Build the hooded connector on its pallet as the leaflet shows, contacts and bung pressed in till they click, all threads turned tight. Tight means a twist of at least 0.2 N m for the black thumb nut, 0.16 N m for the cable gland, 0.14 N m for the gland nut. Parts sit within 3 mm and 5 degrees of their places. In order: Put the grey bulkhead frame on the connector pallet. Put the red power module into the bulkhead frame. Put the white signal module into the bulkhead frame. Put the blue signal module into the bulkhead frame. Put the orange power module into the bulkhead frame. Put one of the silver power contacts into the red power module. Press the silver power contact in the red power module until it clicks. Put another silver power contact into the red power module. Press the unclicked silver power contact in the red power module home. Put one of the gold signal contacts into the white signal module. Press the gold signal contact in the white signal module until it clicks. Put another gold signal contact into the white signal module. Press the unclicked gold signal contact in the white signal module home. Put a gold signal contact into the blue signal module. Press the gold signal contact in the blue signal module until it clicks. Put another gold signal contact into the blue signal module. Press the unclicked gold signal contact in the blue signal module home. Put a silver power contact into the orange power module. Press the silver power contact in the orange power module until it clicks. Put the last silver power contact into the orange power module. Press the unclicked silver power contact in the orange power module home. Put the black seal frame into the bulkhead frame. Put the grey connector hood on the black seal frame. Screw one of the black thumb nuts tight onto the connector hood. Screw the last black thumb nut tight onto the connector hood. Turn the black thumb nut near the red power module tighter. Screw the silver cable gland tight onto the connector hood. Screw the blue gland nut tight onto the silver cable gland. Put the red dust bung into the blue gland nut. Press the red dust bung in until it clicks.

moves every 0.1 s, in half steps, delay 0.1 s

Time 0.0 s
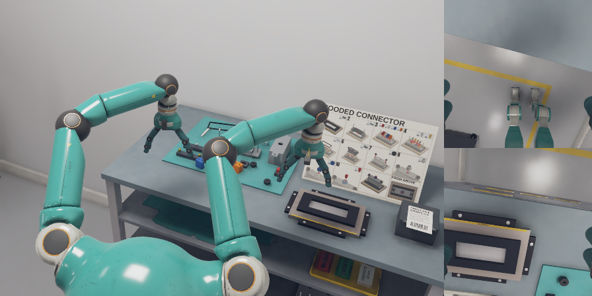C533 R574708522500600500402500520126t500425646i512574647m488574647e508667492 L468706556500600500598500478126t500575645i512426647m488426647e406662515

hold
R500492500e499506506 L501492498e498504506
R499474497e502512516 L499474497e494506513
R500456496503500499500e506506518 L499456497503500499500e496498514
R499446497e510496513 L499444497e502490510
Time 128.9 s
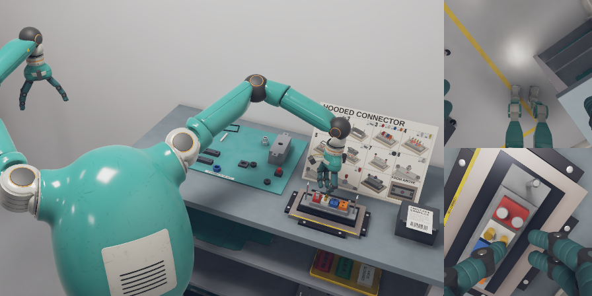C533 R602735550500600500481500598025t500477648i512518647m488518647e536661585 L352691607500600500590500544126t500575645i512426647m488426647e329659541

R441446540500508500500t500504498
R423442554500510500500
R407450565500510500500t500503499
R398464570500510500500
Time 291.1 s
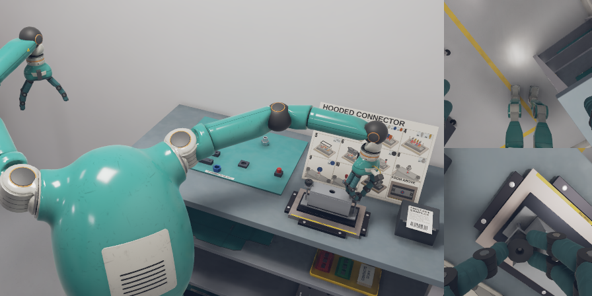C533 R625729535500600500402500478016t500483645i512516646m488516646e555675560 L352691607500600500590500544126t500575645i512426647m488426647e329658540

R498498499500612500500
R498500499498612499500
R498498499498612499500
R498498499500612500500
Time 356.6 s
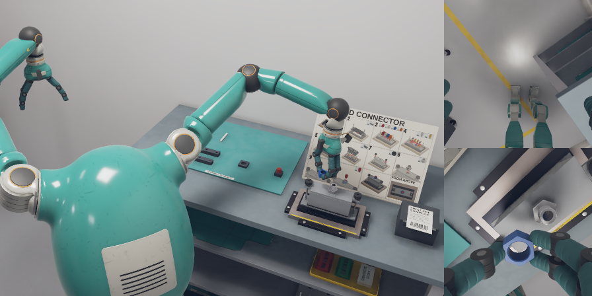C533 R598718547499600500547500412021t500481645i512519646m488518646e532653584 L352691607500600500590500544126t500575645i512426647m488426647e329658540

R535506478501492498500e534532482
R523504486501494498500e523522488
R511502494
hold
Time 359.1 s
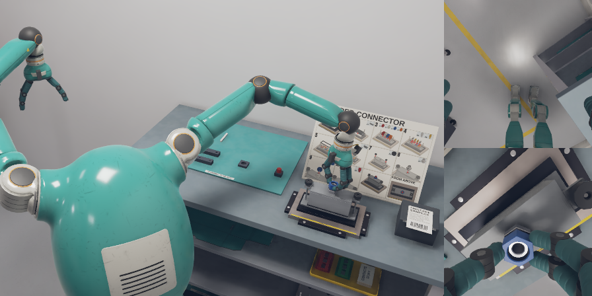C533 R606726543500600500552500415021t500480645i512519646m488518646e541661579 L352691607500600500590500544126t500575645i512426647m488426647e329658540

hold
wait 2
R502502501500544500500t500523490i500481492m500484494
R502502501498590499500t500524489i500480492m500483493
R502502501498610499500t500525489
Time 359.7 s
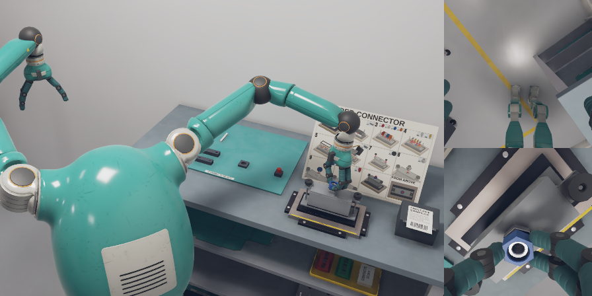C533 R606726543500600500533500406021t500480645i512519646m488518646e541661579 L352691607500600500590500544126t500575645i512426647m488426647e329658540

R502502501500610500500m500482493
R502502501500610500500
R502502501497610501500
R502502501497610501500
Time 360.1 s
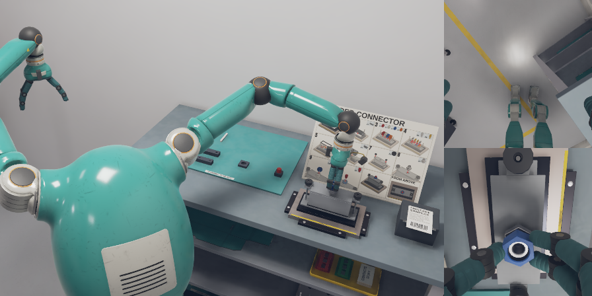C533 R606726543500600500445500416021t500481645i512519646m488518646e541662580 L352691607500600500590500544126t500575645i512426647m488426647e329658540

R502502501500610500500
R503502499500610500500
R503502499498610499500
R503502499498608499500
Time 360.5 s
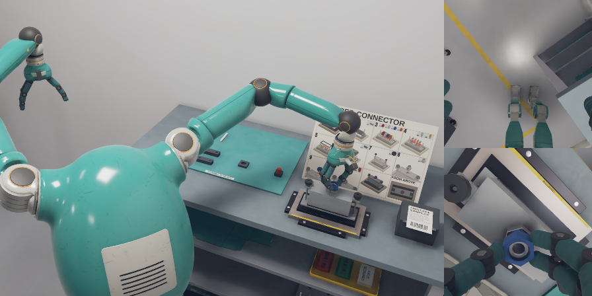C533 R606726543500600500404500472021t500481645i512519646m488518646e542663580 L352691607500600500590500544126t500575645i512426647m488426647e329658540

R503502499498610499500
R503502499500610500500
R503502499500610500500
R501502498498608499500
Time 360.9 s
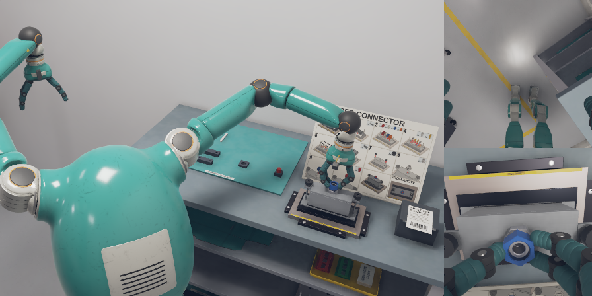C533 R606726543500600500413500550021t500481645i512520646m488518646e542664580 L352691607500600500590500544126t500575645i512426647m488426647e329658540

R501502498498608499500
R501502498498610499500
R501502498500610500500
R501502498500610500500
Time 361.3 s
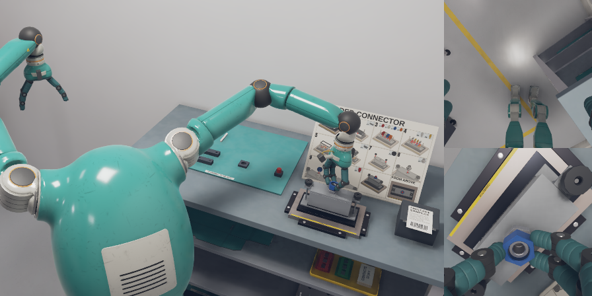C533 R606726543500600500476500597021t500481645i512519646m488518646e542665580 L352691607500600500590500544126t500575645i512426647m488426647e329658540

R501502498500608500500
R500502500497608501500
R500502500497610501500t500524489i500478491
R500502500498610499500
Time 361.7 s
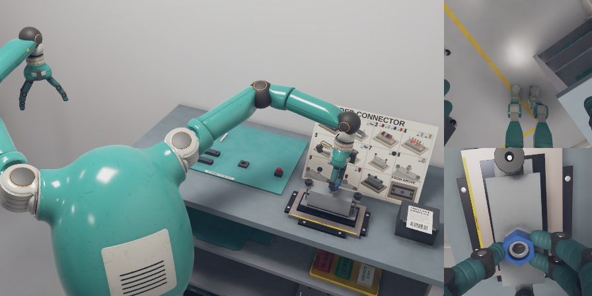C533 R606726543500600500553500585021t500481645i512519646m488517646e542666580 L352691607500600500590500544126t500575645i512426647m488426647e329658540

R500502500500610500500
R500502500500608500500
R500502500498610499500t500518493i500483494m500487496
R500502500498608499500t500506498i500494499m500496499
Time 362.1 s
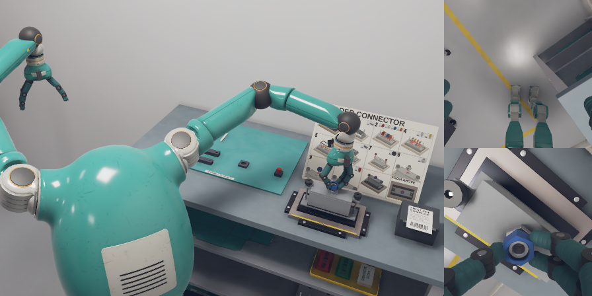C533 R606726543500600500598500520021t500481645i512519646m488517646e542666581 L352691607500600500590500544126t500575645i512426647m488426647e329658540

R502502501500602500500t500499500i500501500m500501500
R502502501500566500500t500498500i500502500m500502500
Rt500498500i500503500m500503500
Rt500497500i500505500m500504500
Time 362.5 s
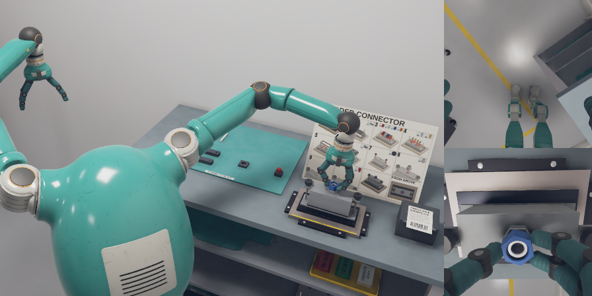C533 R606726543500600500592500462025t500478645i512521646m488519646e542667581 L352691607500600500590500544126t500575645i512426647m488426647e329658540

Rt500493500i500506500m500508500
Rt500493500i500505500
Rt500496500i500504500m500506500
hold
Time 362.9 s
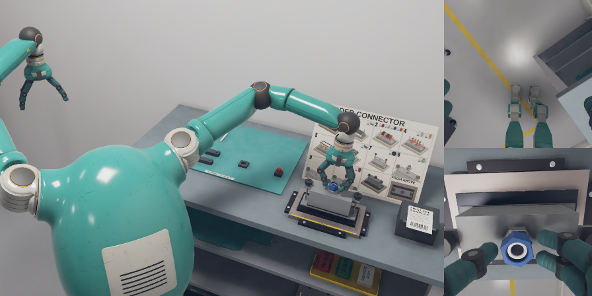C533 R606727543500600500592500462040t500471645i512527646m488527646e542667581 L352691607500600500590500544126t500575645i512426647m488426647e329658540

hold
R500500500500494500500
R498500499500456500500
R498498499500414500500
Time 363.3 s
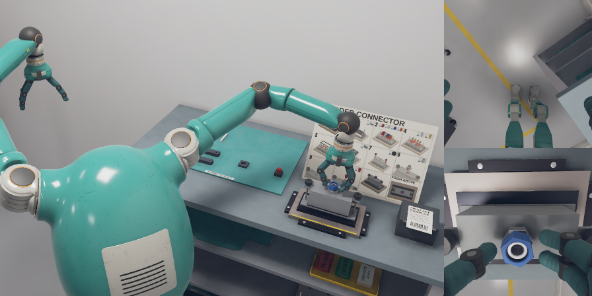C533 R606727543500600500597500474041t500470645i512528646m488528646e542667581 L352691607500600500590500544126t500575645i512426647m488426647e329658540

R500498500502394501500
R500500500501392503500
R501500498500390500500
R501498498500390500500
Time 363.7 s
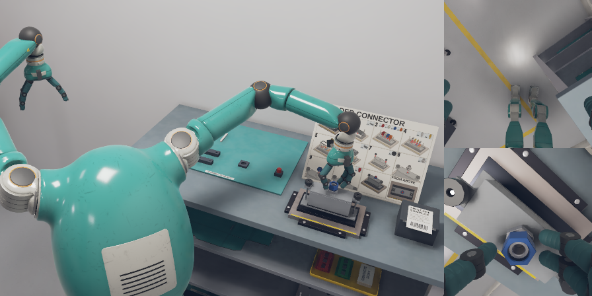C533 R606726543500600500586500551041t500470645i512528646m488528646e542666581 L352691607500600500590500544126t500575645i512426647m488426647e329658540

R500498500502390501500
R502500501502390501500
R502500501500390500500
R500500500500390500500
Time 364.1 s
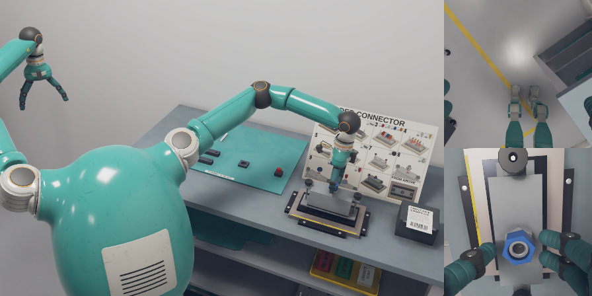C533 R606726543500600500522500598041t500470645i512528646m488528646e542666580 L352691607500600500590500544126t500575645i512426647m488426647e329658540

R500498500502390501500
R500500500502390501500
R502500501502390501500
R502498501500390500500
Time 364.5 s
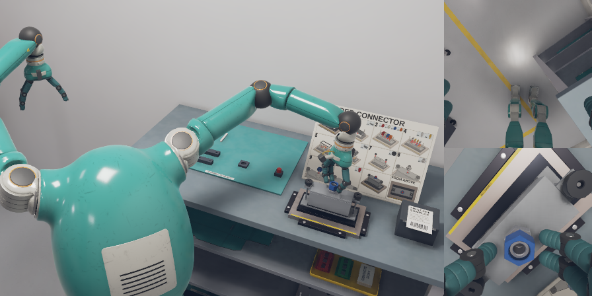C533 R606726543500600500453500588041t500470645i512528646m488528646e542665580 L352691607500600500590500544126t500575645i512426647m488426647e329658540

R500498500500390500500
R499500502502390501500e497488497
R499500502502390501500
R500500500502390501500
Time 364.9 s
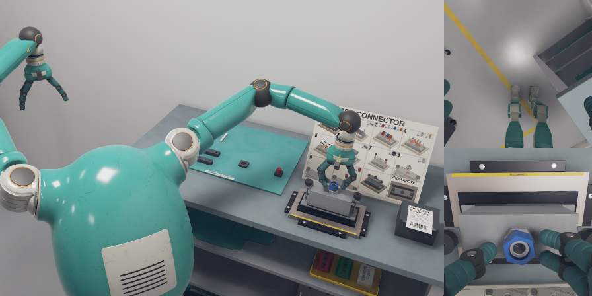C533 R606726543499600500404499527041t500470645i512528646m488528646e542664580 L352691607500600500590500544126t500575645i512426647m488426647e329658540

R500498500500390500500
R501500503502390501500
R499500502502390501500
R500500500502390501500
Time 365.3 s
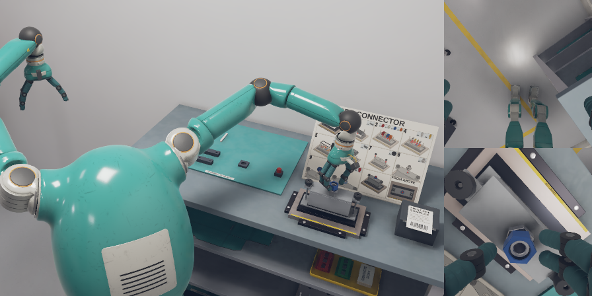C533 R606726543499600500420499440041t500470645i512528646m488528646e542663579 L352691607500600500590500544126t500575645i512426647m488426647e329658540

R500498500503390499500
R499498502502390501500t500504500i500497500m500497500
R497498501500390500500t500505500i500496500
R498500499500396500500t500505500i500496500m500496500
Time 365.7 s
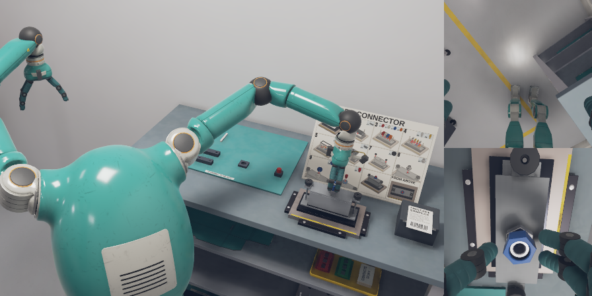C533 R606725543499600500479500402038t500472645i512527646m488527646e542662579 L352691607500600500590500544126t500575645i512426647m488426647e329658540

R500500500502434501500t500505500i500496500m500496500
Rt500505500i500496500
Rt500505500i500496500m500497500
Rt500505500i500496500m500497500
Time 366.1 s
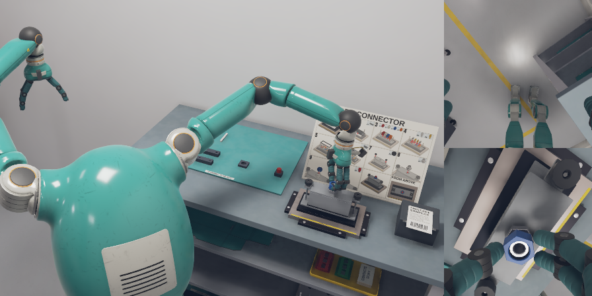C533 R606725543499600500518500402027t500478645i512522646m488523646e541661579 L352691607500600500590500544126t500575645i512426647m488426647e329658540

Rt500499500i500496501m500496501
Rt500505498i500497499m500498499
Rt500515494i500490496m500490497
Rt500525489i500483493m500484494
Rt500526488i500481493m500482494
Rt500526488i500481493
Rt500525488i500480493m500482494
hold
Rm500482493
R501500498501510498500
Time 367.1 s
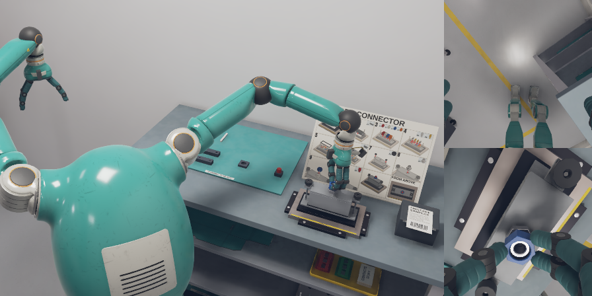C533 R606725543499600500518500402021t500482645i512520646m488520646e541661579 L352691607500600500590500544126t500575645i512426647m488426647e329658540

R501500498499548497500
R503500499498586499500
R503500499500604500500
R503500499500610500500
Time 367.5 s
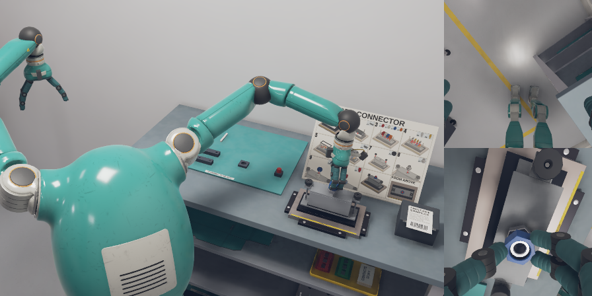C533 R606725543500600500475500403021t500482645i512520646m488520646e541662579 L352691607500600500590500544126t500575645i512426647m488426647e329658540

R502500496498610499500
R502500496498608499500
R502498496500608500500
R502498496500610500500
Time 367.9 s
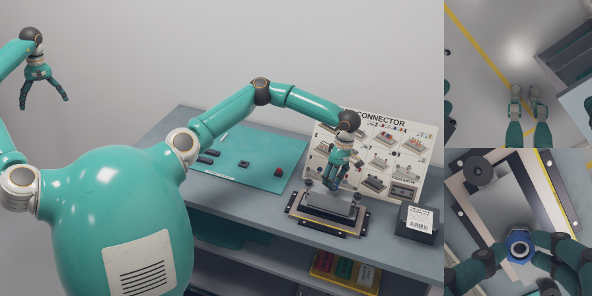C533 R606725543500600500418500442021t500482645i512520646m488520646e542663580 L352691607500600500590500544126t500575645i512426647m488426647e329658540

R502500496500610500500
R499500497498610499500
R499498497498610499500
R499498497498610499500
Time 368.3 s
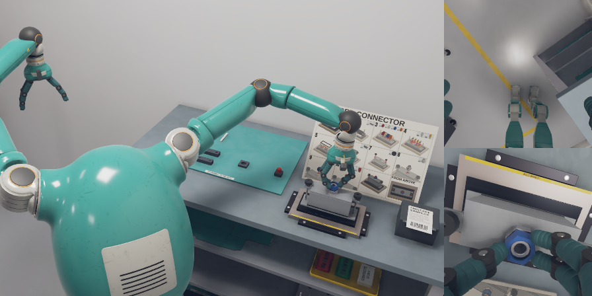C533 R606725543500600500405500530021t500482645i512520646m488520646e542664580 L352691607500600500590500544126t500575645i512426647m488426647e329658540

R499500497500610500500
R499498497500610500500
R499498497500608500500
R498498499498610499500
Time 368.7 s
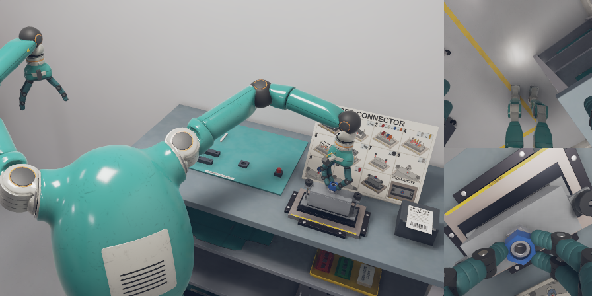C533 R606725542500600500447500585021t500482645i512520646m488520646e542665580 L352691607500600500590500544126t500575645i512426647m488426647e329658540

R498498499498610499500i500479491
R498498499498610499500
R500498500500608500500
R500498500500608500500
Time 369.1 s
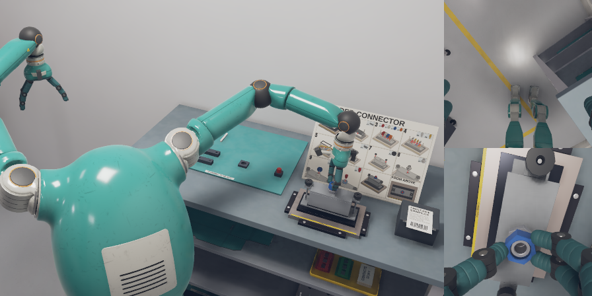C533 R606726542500600500535500594021t500482645i512520646m488519646e542665581 L352691607500600500590500544126t500575645i512426647m488426647e329658540

R499498502498610499500
R499498502497610501500
R500498500500608500500
R502498501500610500500t500519492i500484494m500487496
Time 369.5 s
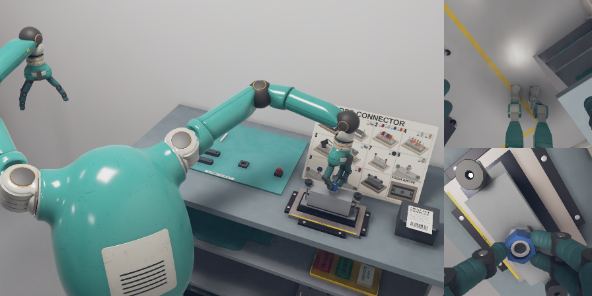C533 R605726543500600500592500540021t500482645i512520646m488519645e542666581 L352691607500600500590500544126t500575645i512426647m488426647e329658540

R502498501498610499500t500506498i500494499m500496499
R502498501498602499500t500499500i500501500m500501500
R502498501500566500500t500498500i500502500m500502500
Rt500498500i500504500m500504500
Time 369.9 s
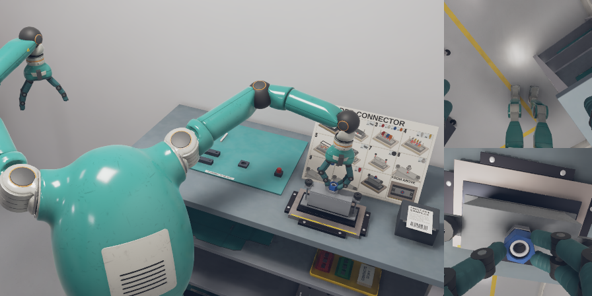C533 R605726543500600500596500473023t500480645i512520646m488519646e542666582 L352691607500600500590500544126t500575645i512426647m488426647e329658540

Rt500498499i500505500m500505500
R499502502500500500500t500492499i500506500m500506500
Rt500491499m500505500
Rt500494500i500503500m500504501
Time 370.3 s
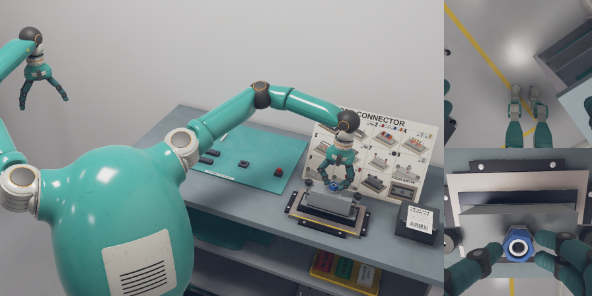C533 R605726543500600500593500462035t500474645i512526646m488525646e542667581 L352691607500600500590500544126t500575645i512426647m488426647e329658540

R500500500500492500500t500499501
R501500498500454500500
R501500498500414500500
R501500498502394501500
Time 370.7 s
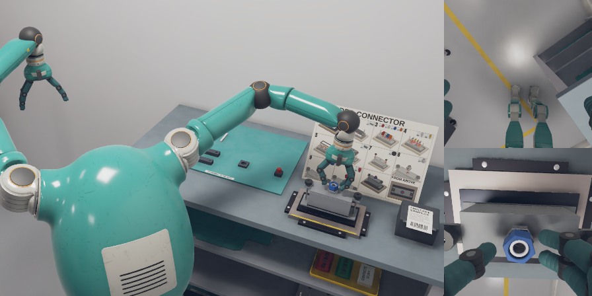C533 R605726543500600500597500476041t500470646i512528646m488528647e542666581 L352691607500600500590500544126t500575645i512426647m488426647e329658540

R500500500502392501500
R501500498500392500500
R500500500500390500500
R500500500500390500500
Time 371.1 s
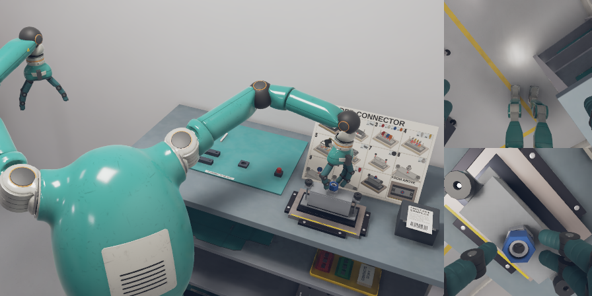C533 R606726543500600500586500552041t500471646i512528646m488528647e542666581 L352691607500600500590500544126t500575645i512426647m488426647e329658540

R501500498500390500500
R501500498502390501500
R502500501502390501500
R502500501500390500500
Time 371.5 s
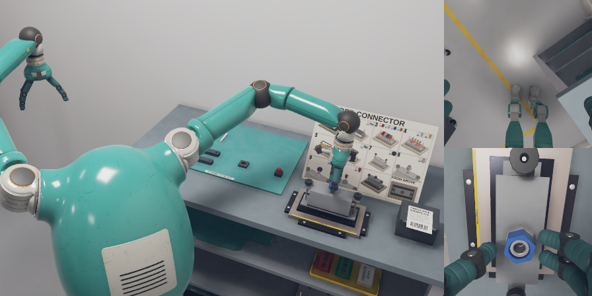C533 R606726543500600500521500598041t500471646i512528646m488528647e542666581 L352691607500600500590500544126t500575645i512426647m488426647e329658540

R500500500500388500500
R500500500502388501500
R500500500502392501500e500492496
R502500501500392500500
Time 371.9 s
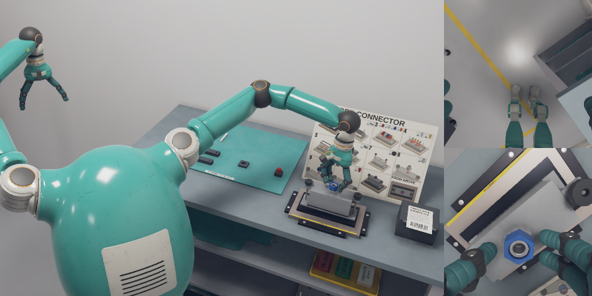C533 R606726543500600500435500576041t500471646i512528646m488528647e542665580 L352691607500600500590500544126t500575645i512426647m488426647e329658540

R501500503500390500500
R500500500500390500500
R500500500502390501500
R500500500502390501500
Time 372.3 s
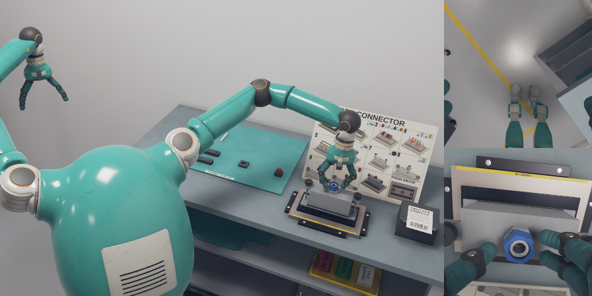C533 R606726543500600500401500515041t500471646i512528646m488528647e542664580 L352691607500600500590500544126t500575645i512426647m488426647e329658540

R499500502500390500500
R499502502500390500500
R499500502502390501500
R500500500502390501500
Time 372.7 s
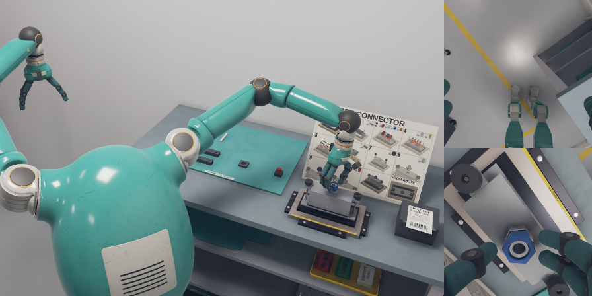C533 R606726543500600499421500438041t500471646i512528646m488528647e542663580 L352691607500600500590500544126t500575645i512426647m488426647e329658540

R500500500502390501500t500505500i500496500m500496500
R498500499502390501500t500506500i500495500m500495500
R497500501502398501500t500506500m500495500
R499500502500436500500t500506500i500495500m500495500
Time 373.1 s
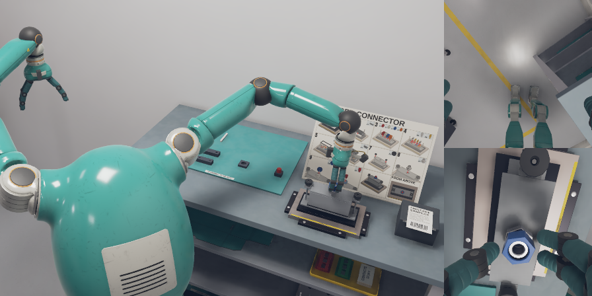C533 R606726543500600500500500400033t500475646i512525646m488525647e541662579 L352691607500600500590500544126t500575645i512426647m488426647e329658540

Rt500506500i500495500m500495500
R500500500500496500500t500506500m500495500
Rt500500499i500495500m500495500
Rt500506498i500496499m500496499
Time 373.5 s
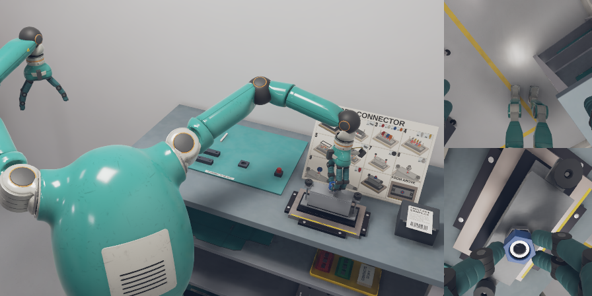C533 R606725543500600500520500402024t500479646i512521647m488521647e541662579 L352691607500600500590500544126t500575645i512426647m488426647e329658540

Rt500517493i500489496m500489496
R500500500500502500500t500526488i500483493m500483493
R500500500500512500500t500528486i500481492m500481492
R503500499501548498500t500527487i500480492
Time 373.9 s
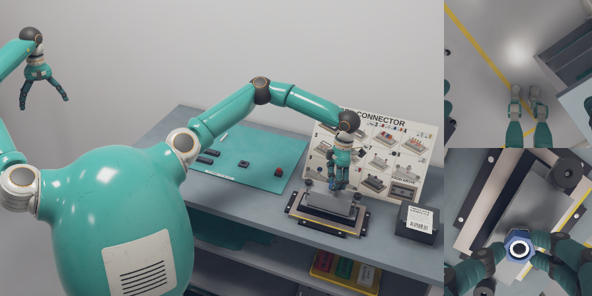C533 R606726543500600500519500402021t500481645i512519646m488518646e541662579 L352691607500600500590500544126t500575645i512426647m488426647e329658540

R503498499499588497500
R503498499498606499500
R503498497500610500500
R503498497500610500500
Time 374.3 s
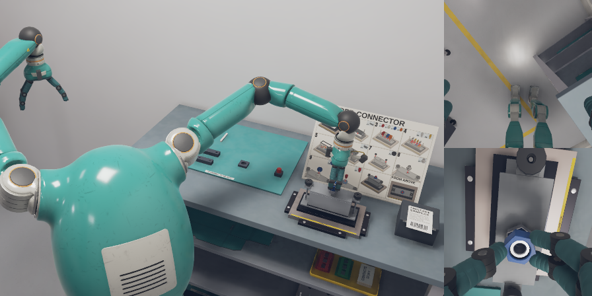C533 R606726543500600500466500406020t500481645i512519646m488518646e541662580 L352691607500600500590500544126t500575645i512426647m488426647e329658540

R502498496498610499500
R502498496498610499500
R502498496498610499500
R502498496500610500500
